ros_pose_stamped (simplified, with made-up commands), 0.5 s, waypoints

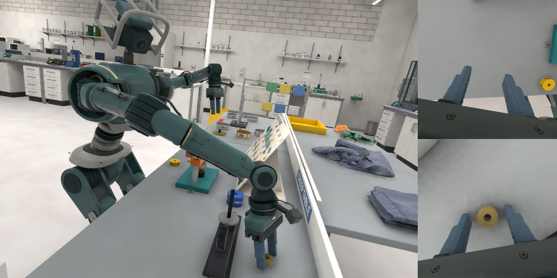R 643 -373 17, 24 -11 -97, -43 -90 -1, 51. L 336 329 234, 16 -5 -99, -25 -97 0, 48. Base. Camera 571 -902 448, -19 94 -28, 97 23 11
right_pose: {position: {x: 0.6427, y: -0.3728, z: 0.0166}, orientation: {x: 0.966, y: -0.221, z: 0.128, w: 0.026}}
right_gripper: {position: 0.0511}
left_pose: {position: {x: 0.3358, y: 0.3287, z: 0.2343}, orientation: {x: 0.988, y: -0.128, z: 0.085, w: 0.012}}
left_gripper: {position: 0.0478}
base: {forward: 0.0000, left: 0.0000, turn_left: 0.000}

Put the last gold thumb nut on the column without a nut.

right_pose: {position: {x: 0.6426, y: -0.3729, z: 0.0168}, orientation: {x: 0.966, y: -0.221, z: 0.128, w: 0.026}}
right_gripper: {position: 0.0205}
left_pose: {position: {x: 0.3360, y: 0.3285, z: 0.2341}, orientation: {x: 0.988, y: -0.126, z: 0.088, w: 0.011}}
base: {forward: -0.0008, left: 0.0000, turn_left: 0.000}
